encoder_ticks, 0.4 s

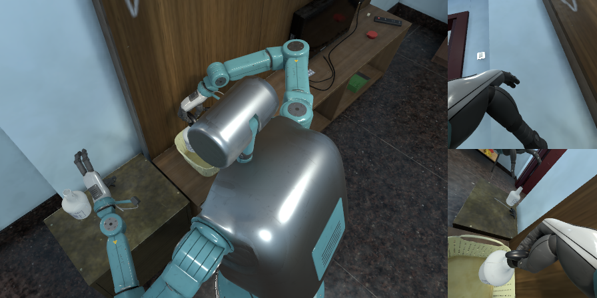R joints 111 69 -98 120 83 -44 3, 545 -224 239, 1 2 -100, 66 75 2, 13, tips 1 32 123, 17 56 124, 4 64 125. L joints 34 39 -27 113 -50 -9 116, 648 146 299, 67 -65 -36, -57 -13 -81, 96, tips 15 23 117, 21 -116 118, 4 -117 119. Torso joints 69. Base. Camera -12 404 1225, 31 -48 -82, -83 -56 1
3315,2838,937,3416,2995,1542,2086,13,1,32,123,17,56,124,4,64,125,2437,2487,1735,3335,1481,1943,3365,96,15,23,117,21,-116,118,4,-117,119,69,0,0,2048

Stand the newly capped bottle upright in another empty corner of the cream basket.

3247,2823,916,3393,2925,1606,2097,1,15,58,114,20,38,116,4,60,124,2436,2486,1736,3334,1480,1943,3365,96,15,23,118,21,-116,117,4,-117,119,69,0,0,2048
